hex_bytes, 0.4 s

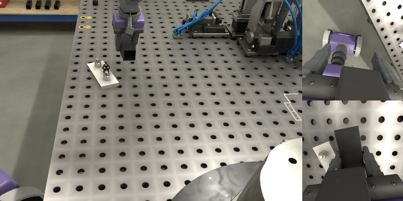R -61 534 1003, -10 97 22, 97 4 25, 44. L -375 372 1191, 0 100 0, 77 0 -63, 94. Camera 616, 3 61 80, 100 -5 0

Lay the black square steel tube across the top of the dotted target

65E4EE7CA8C47EE64CA26800800800800800800000
